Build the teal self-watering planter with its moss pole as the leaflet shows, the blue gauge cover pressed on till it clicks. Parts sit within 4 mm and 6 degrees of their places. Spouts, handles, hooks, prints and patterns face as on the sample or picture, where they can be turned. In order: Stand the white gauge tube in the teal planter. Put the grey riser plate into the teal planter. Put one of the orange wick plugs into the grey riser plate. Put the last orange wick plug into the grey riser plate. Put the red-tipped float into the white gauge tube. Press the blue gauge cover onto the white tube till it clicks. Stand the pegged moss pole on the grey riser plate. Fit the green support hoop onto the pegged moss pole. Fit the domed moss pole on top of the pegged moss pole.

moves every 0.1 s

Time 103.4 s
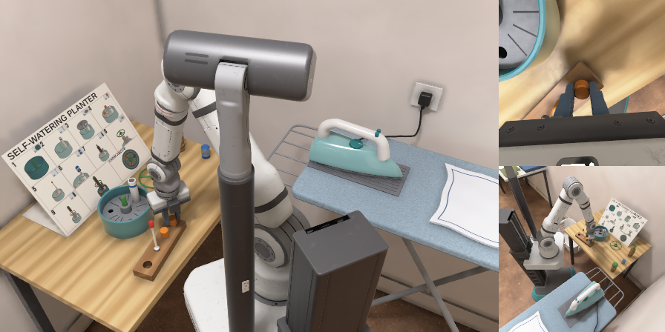C542 R438766485496600508588500548022e469622456

R500481499
R499475499
R494472499499497500500
R488473498499493500500
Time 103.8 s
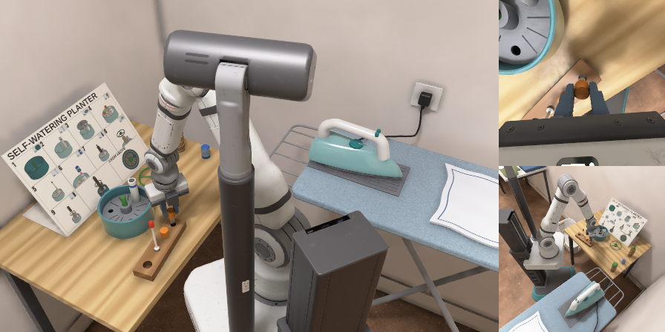C542 R438757485496600508587500549022e475617451

R479475497500487500500
R473478495500483500500
R469479495499482500500
R469480495499481500500
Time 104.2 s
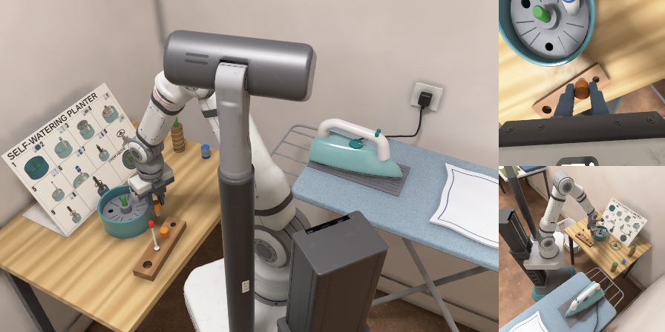C542 R428747483495600506575500567022e476615446

R469481497499481500500
R468483498500481501500
R468486502500481501500
R469489505500481500500
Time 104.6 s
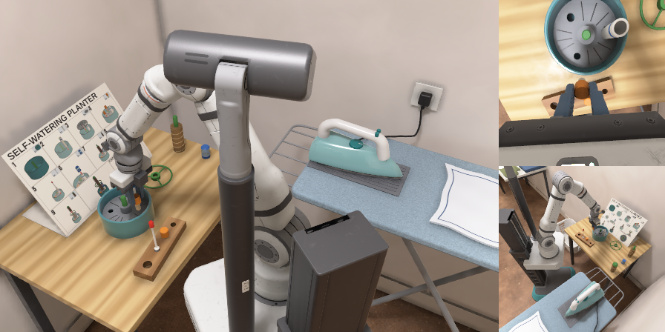C542 R415740483493600505554500584022e474616444

R469494509499481500500
R469497512499481500500
R469501516500481500500
R470503519500481500500
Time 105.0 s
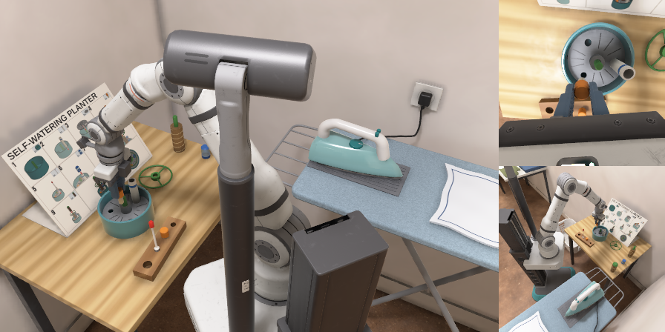C542 R402738487493600502529500596022e467620448

R470504520500482500500
R473504519500484501500
R480503514500488501500
R487502508500492500500
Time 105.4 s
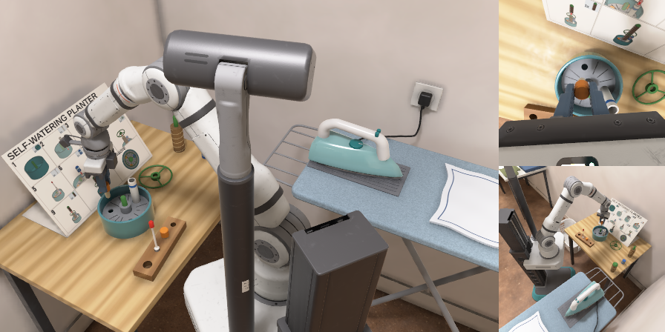C542 R392740495493600500507500600022e459627454

R494500504500496500500
R498500501
hold
hold
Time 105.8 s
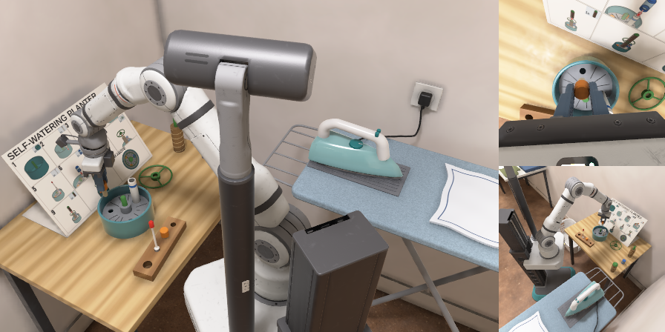C542 R390740496493600500503500600022e458629454

R500506500
R500512501501500501500
R500522501
R500527501
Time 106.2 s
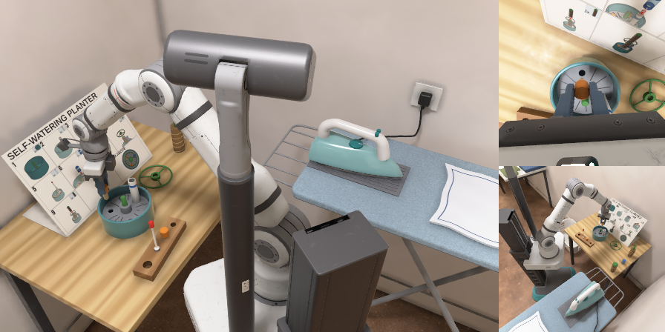C542 R390745496492600501503499600022e456630456

R501530500
R500527500
R501520499
R500513500
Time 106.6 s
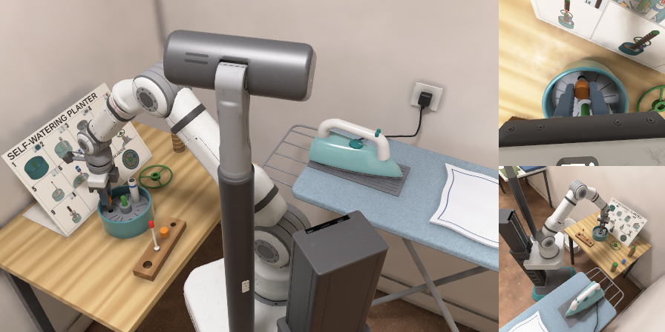C542 R390756496492600501503499600022e452635458

R500514500
R500518500
R500518500
R500514500
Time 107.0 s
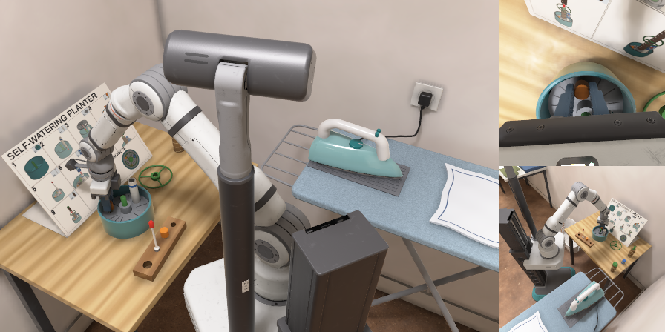C542 R390763496492600501503499600022e450638460

R500507500
hold
hold
R501500500500500500511
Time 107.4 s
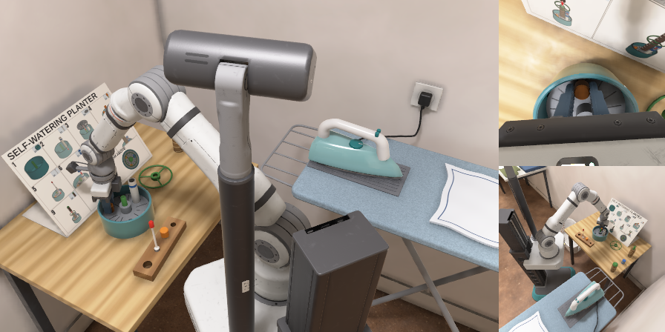C542 R390764496492600501503499600022e449639460

hold
hold
hold
hold
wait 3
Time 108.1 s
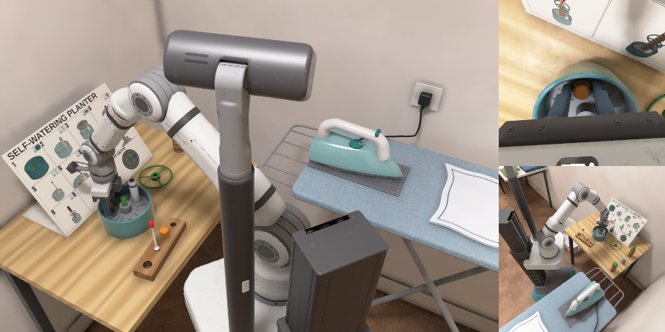C542 R390764496492600501503499600033e449639460

R500495500
R500489500
R500479499
R500471499500501500500
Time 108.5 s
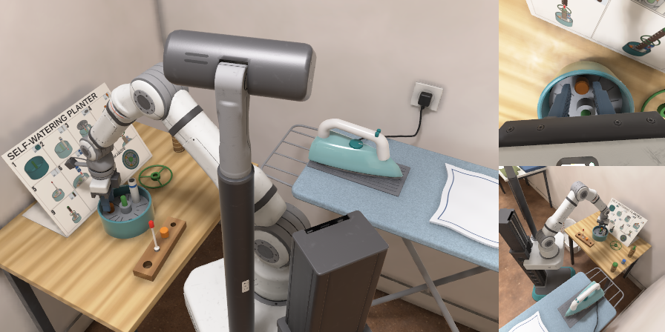C542 R390760496492600501503499600033e451637459

R503469498500503499500
R508472496500507499507
R514479493500512499500
R518483491500515499500
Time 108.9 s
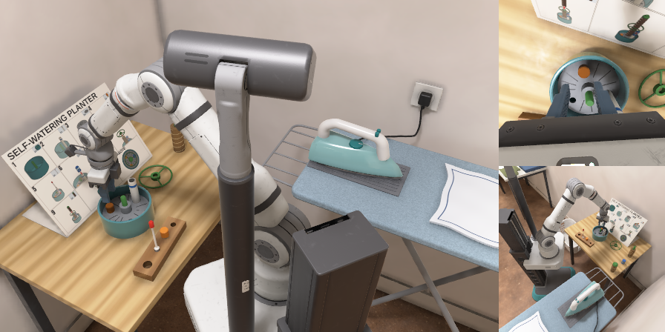C542 R394748494493600502516499599040e456630455

R520488490500518499500
R521491490500519499500
R522495489499520499500
R523498489499519499500
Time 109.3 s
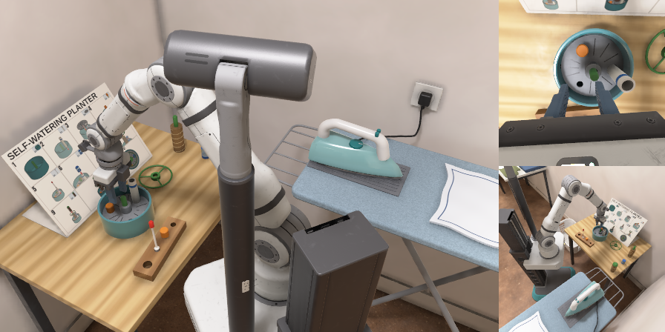C542 R401745490494600503538500592040e462624452

R523501489499519499500
R523504489499519498500
R523507488499520498500
R522508488500520499500
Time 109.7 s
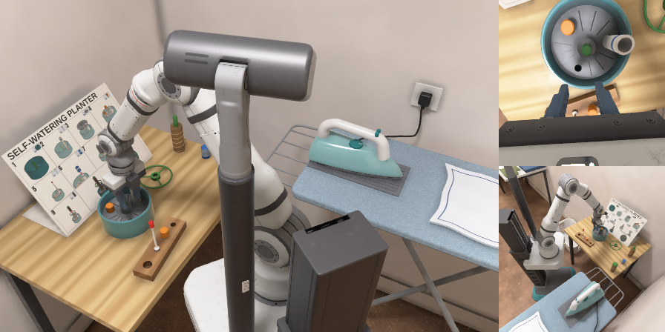C542 R411747486497600502562500578040e466621449

R522509488500519499500
R522509489499519499500
R522510489499519499500
R523509489499520499500
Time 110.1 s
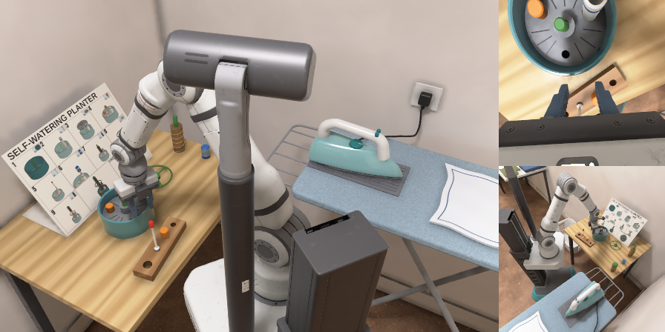C542 R420751481498600502581500558040e469619448

R523509488499520499500
R523509489499519499500
R522510489499519499500
R521509489499519499500
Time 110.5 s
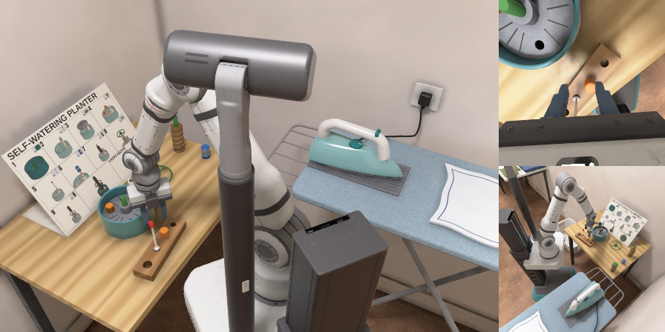C542 R430755476500600501595500530040e471618447

R517507491500515500500
R512505494500510500500
R506502496500505500500
hold
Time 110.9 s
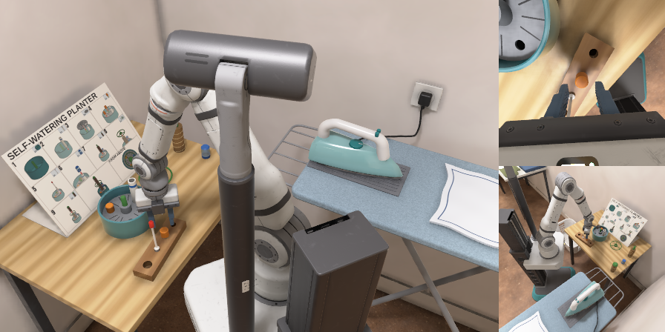C542 R434757473500600501598500518040e472617447

hold
R500500500
R500501500
R500504500
R500509500
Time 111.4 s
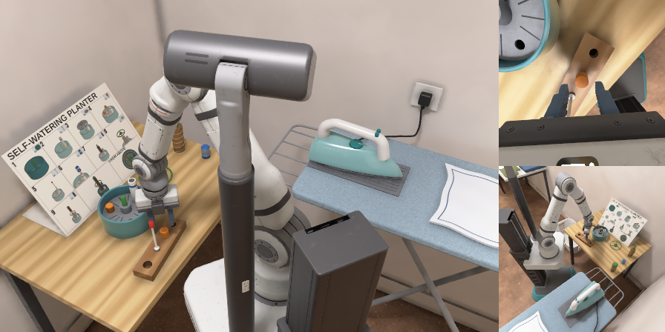C542 R434757473500600501598500518040e471618447

R500516500
R500520499499500499500
R500518499
R500513500
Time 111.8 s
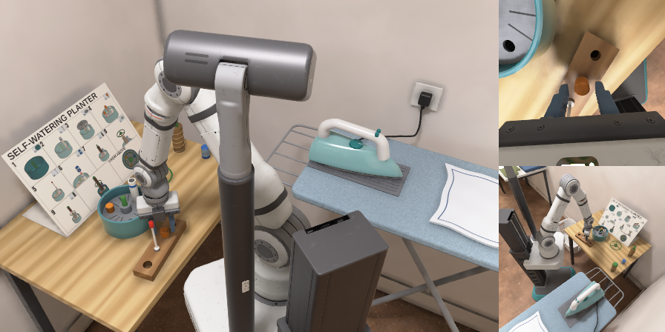C542 R434765473501600500598499518040e466622451

R501507500
hold
R500500500
hold
R500499500500500500460
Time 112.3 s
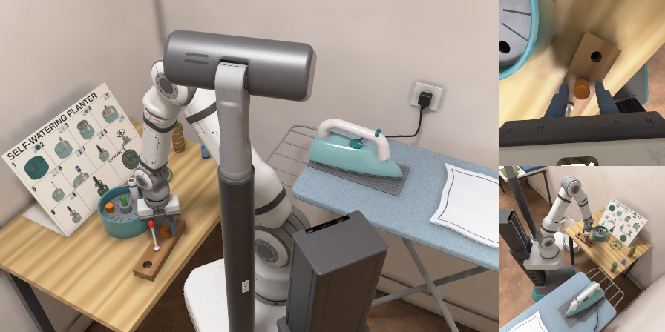C542 R434766473501600500598499518040e465623452

hold
hold
R500500500
hold
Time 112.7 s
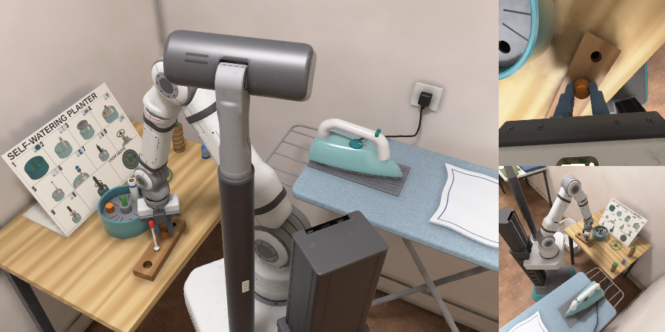C542 R434766473501600500598499518023e465623452

hold
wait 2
R500496500
R500490500
R500481500
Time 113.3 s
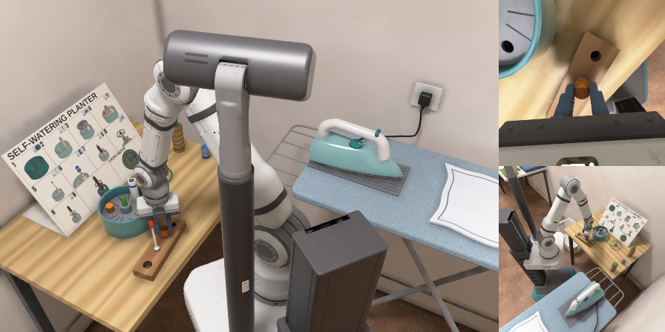C542 R434764473501600500598499518022e466622451

R498475500
R489470505500496500500
R477467511499492500500
R467467516499489500500
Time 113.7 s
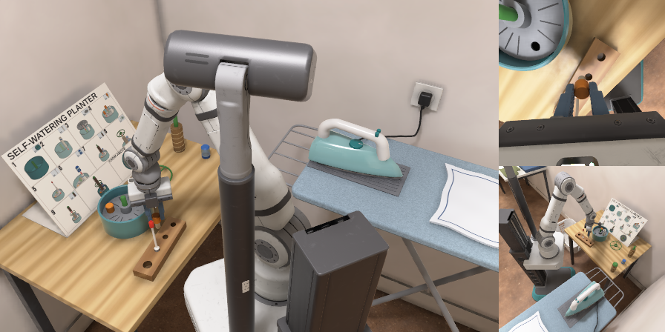C542 R430753475501600500597500523022e472617447

R462470518499487500500
R458476520499486500500
R458482520499487500500
R466489517500490500500
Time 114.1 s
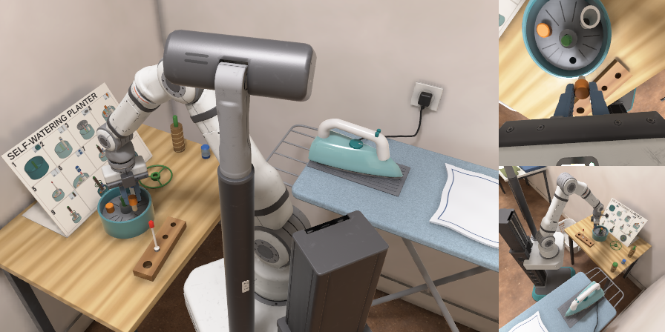C542 R412742484501600498591499542022e469619448

R477493511500493500500
R489496505
R496499501
R500500500500500501500
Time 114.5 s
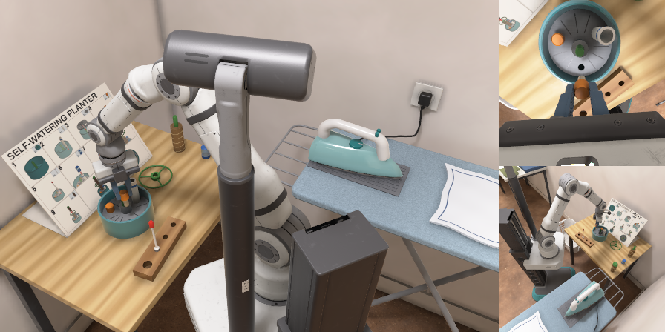C542 R407740486502600498589499546022e466621449

hold
hold
R500506500
R500513500501500499500
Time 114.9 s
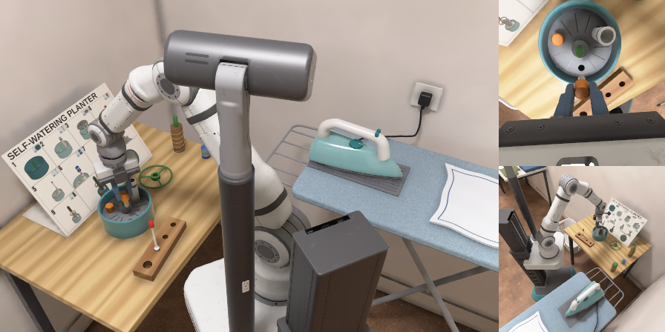C542 R408742486501600498589500546022e466621449

R500522500
R500527500
R500529499
R500526500
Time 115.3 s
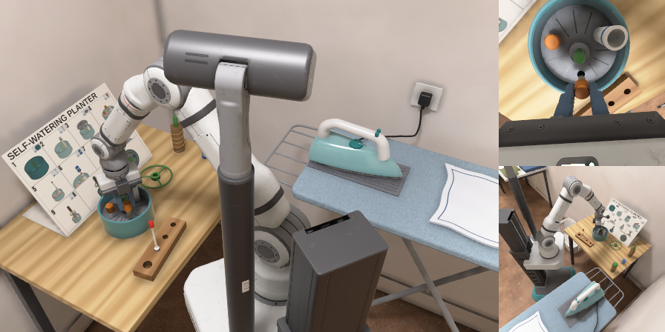C542 R407753486502600499589499547022e460626452

R500519500
R500513500
R500514500
R500518500
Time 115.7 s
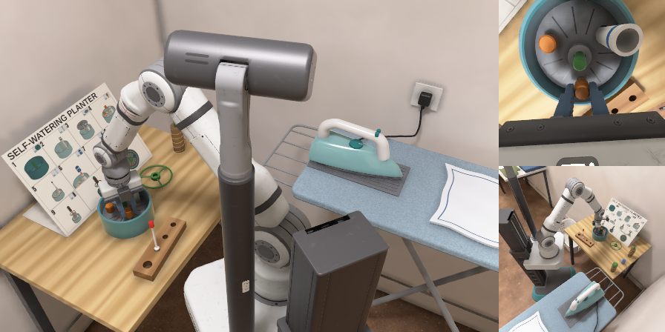C542 R407760486502600499589499546022e457629454

R500518500
R501513500
R500507500
hold
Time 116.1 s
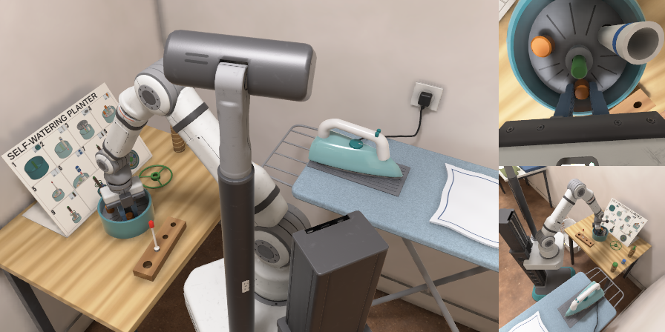C542 R407764486502600499589499546022e454632456

R500500500
hold
R500500500500500500511
hold
hold
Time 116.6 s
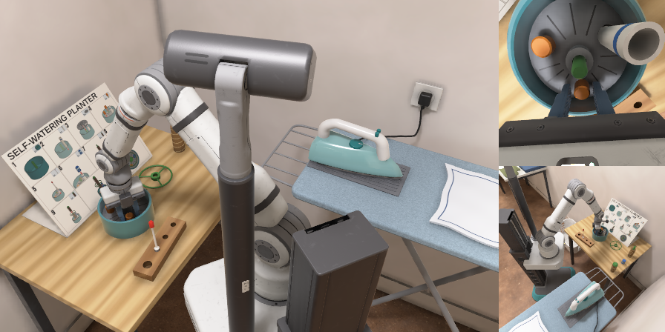C542 R407764486502600499589499546033e454632456

hold
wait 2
R500495500
R500488500
R501479499
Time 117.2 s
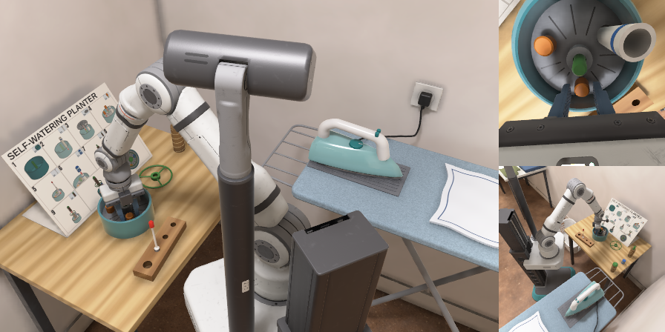C542 R407762486502600499589499546033e455631456

R503472497500498501500
R510470490502493502500
R517470483503488503500
R521471477504485503500
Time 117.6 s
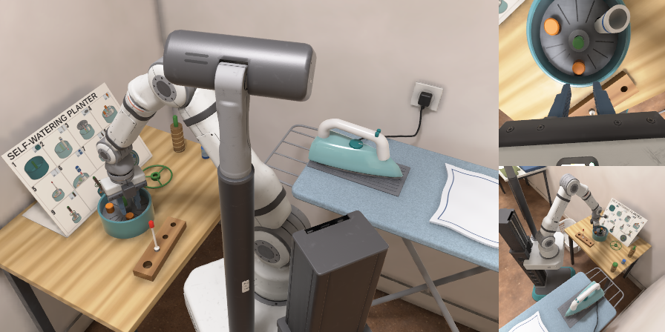C542 R412749481498600502583500556033e464623449

R523472475504484504500
R524473475504483504500
R524474474504483504500
R525478473504483504500
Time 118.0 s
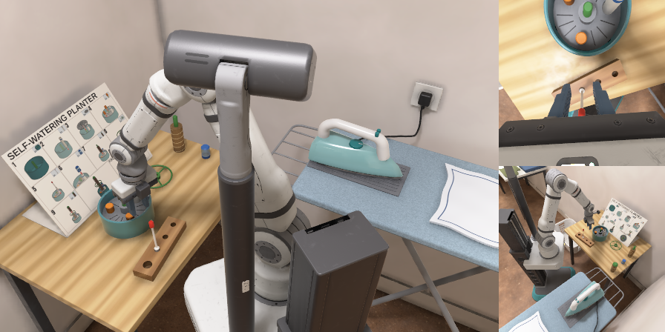C542 R421738471491599507567500574033e479612438

R525484473504484504500
R521490477503487504500
R515495483501491503500
R508498491
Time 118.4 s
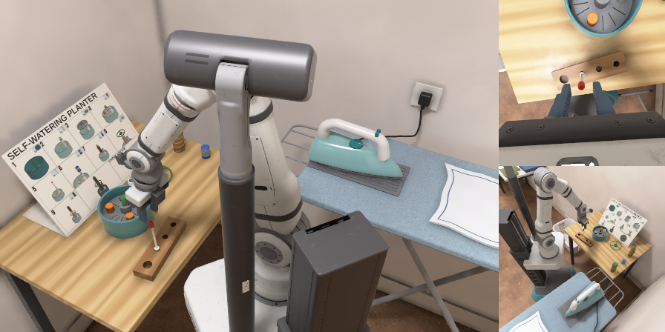C542 R429735462485598509554500584033e492607430

R503499497500499500500
R500500500
hold
hold
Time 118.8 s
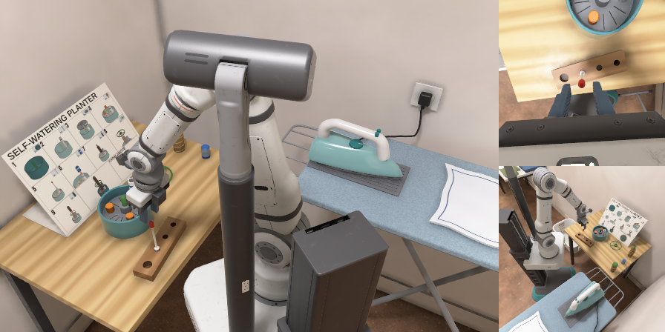C542 R429735462485598509553500585033e493607429

hold
R500504500
R500509500
R501516499500499500500
R501519499
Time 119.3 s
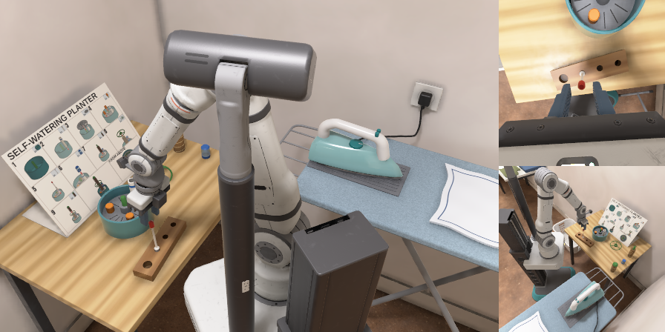C542 R430738462485598509553500585033e490608431

R500518499
R500513500
R500507500
hold
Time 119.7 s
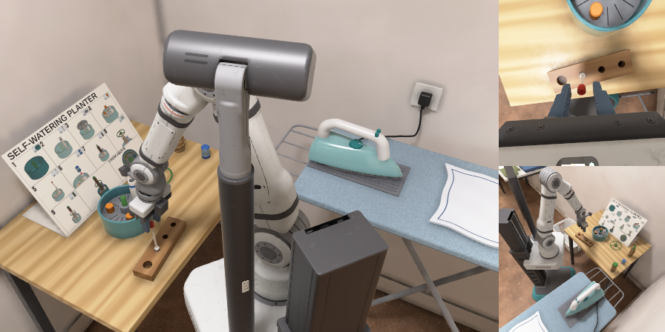C542 R430744461485598509553500585033e485609433

R500500500
hold
R500500500500500500467
hold
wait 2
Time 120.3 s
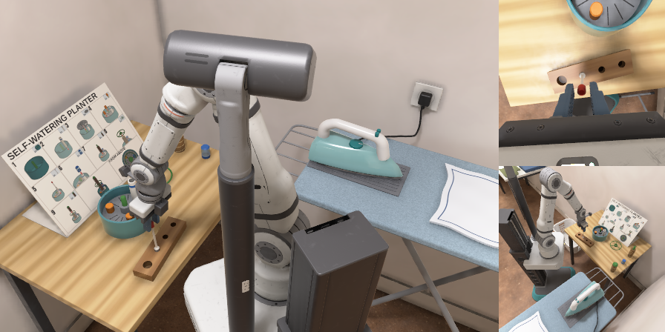C542 R429744461485598509553500585019e485609433

hold
hold
hold
hold
R500495500
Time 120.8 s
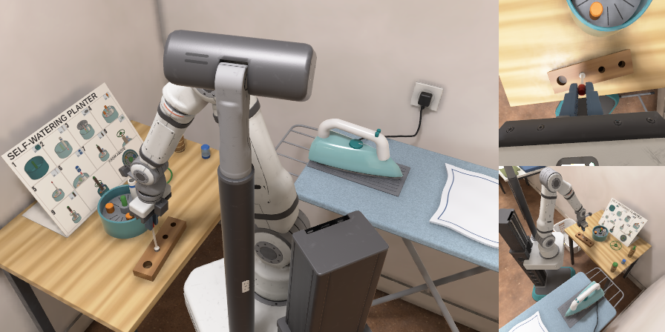C542 R429744461485598509553500585012e485609433

R500489500
R500479500
R499472503
R493467514500501500500
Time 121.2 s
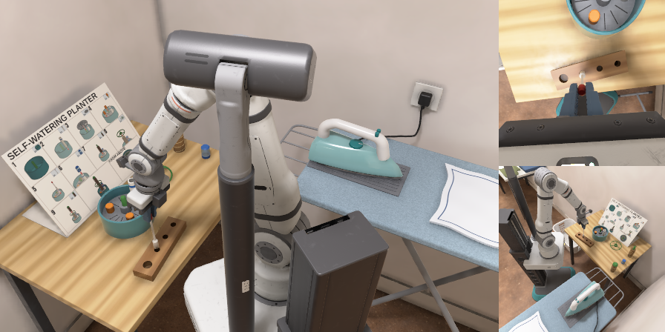C542 R429735462485598509553500585012e491607430

R487464526500503500500
R482464535499504499500
R480463539500504500500
R480463541500503500500
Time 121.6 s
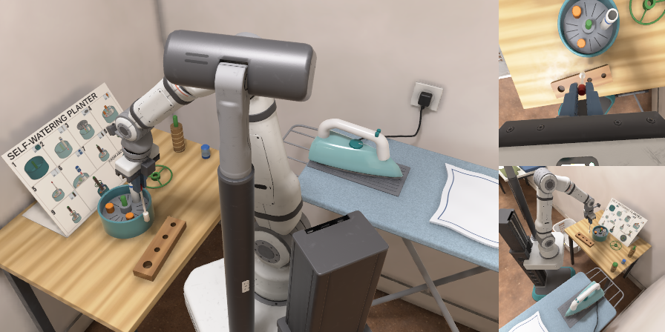C542 R422720477486599509557500582012e494607431

R480463541500504500500
R480468541500504499500
R479474541500504500500
R479489543500503500500
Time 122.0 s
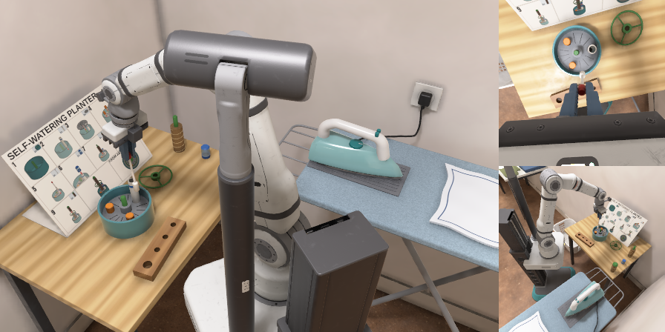C542 R415708491487599509561500579012e489609436

R479503543500503500500
R483511535501503500500
R488510523501502500500
R495504510
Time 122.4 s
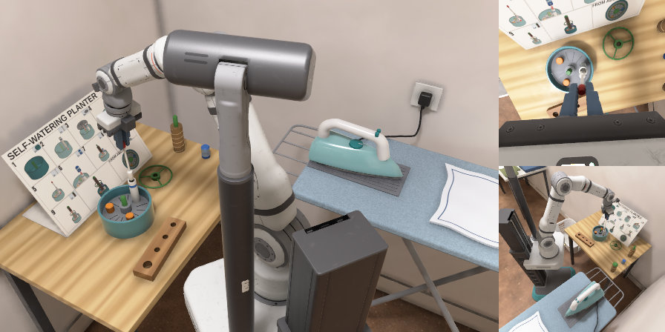C542 R408711506488599510564500577012e481613446

hold
R500500500
hold
hold
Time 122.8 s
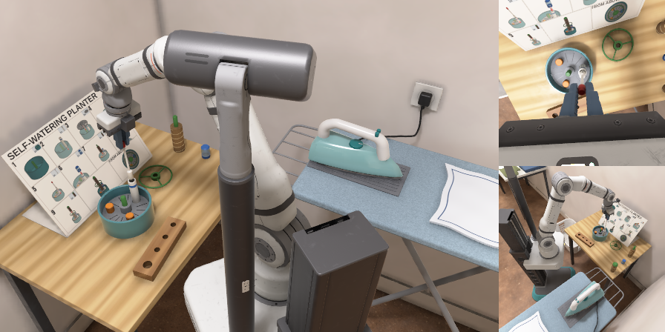C542 R408711507488599510564500577012e480614447

R500504500
R500508501
R500512501
R500516500
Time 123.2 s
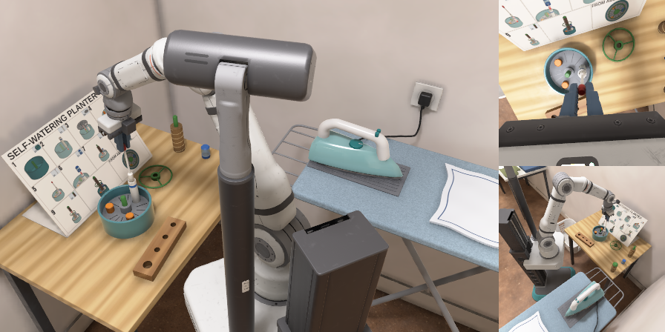C542 R408714507488599510564500577012e479614447

R500521499
R500526500
R500528500
R501529500
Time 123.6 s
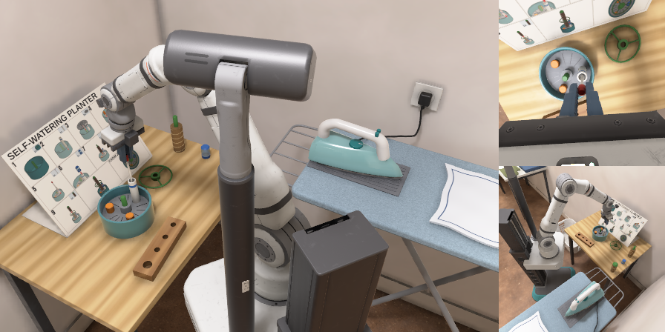C542 R408725507488599510564500577012e476617450

R501528500
R501529500
R500529500
R500528499
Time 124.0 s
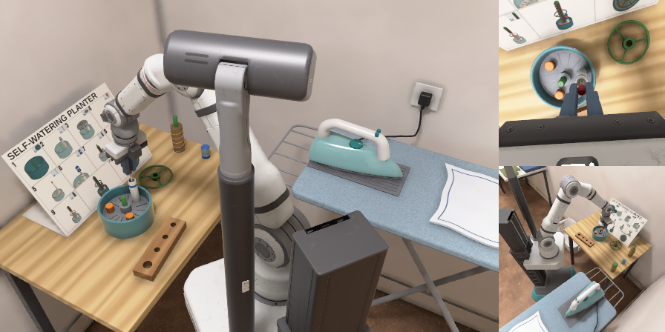C542 R408736507488599510564500577012e471620454

R500522499
R500515500
R500508500
hold
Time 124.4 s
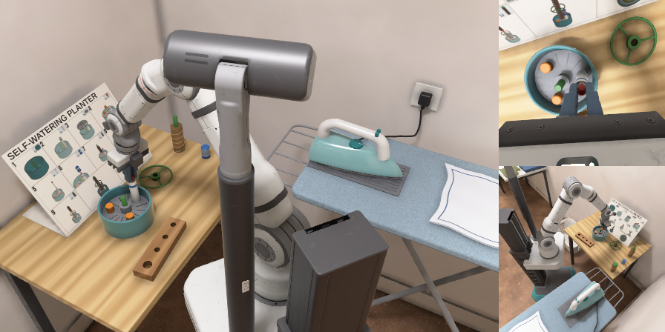C542 R408743507488599510564500577012e468623456

hold
R500500500500500500510
hold
hold
hold
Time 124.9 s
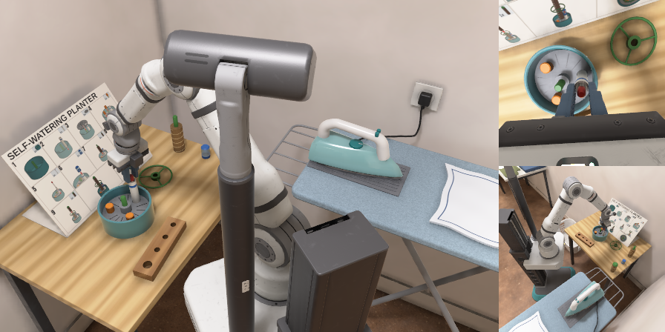C542 R408743507488599510564500577022e468623456

R500499500
hold
hold
hold
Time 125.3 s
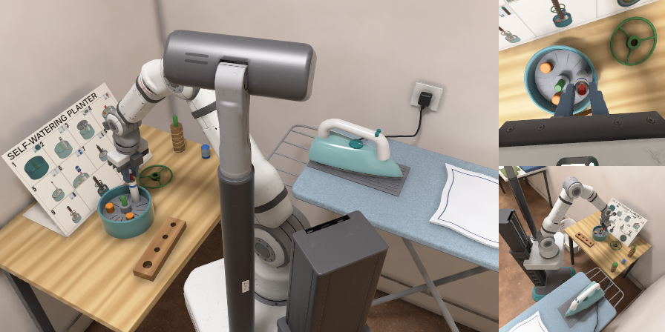C542 R408743507488599510564500577022e468623456

hold
hold
hold
hold
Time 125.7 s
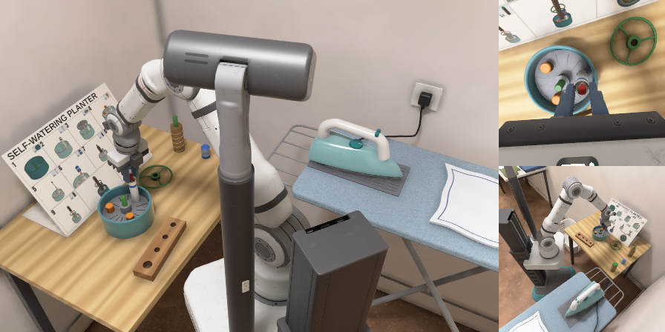C542 R408743507488599510564500577022e468623456

hold
hold
hold
R500496500
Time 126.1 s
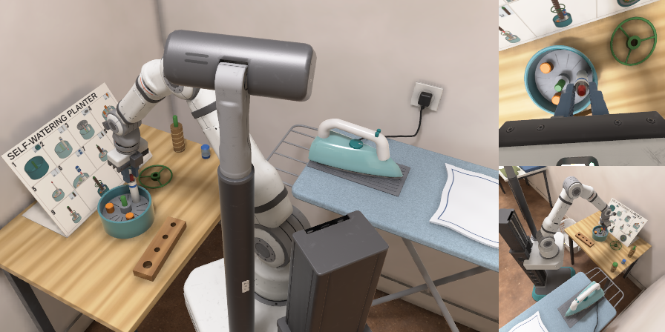C542 R408743507488599510564500577022e468623456

R500490500
R500480500
R502474501500500500529
R507475510499501500500
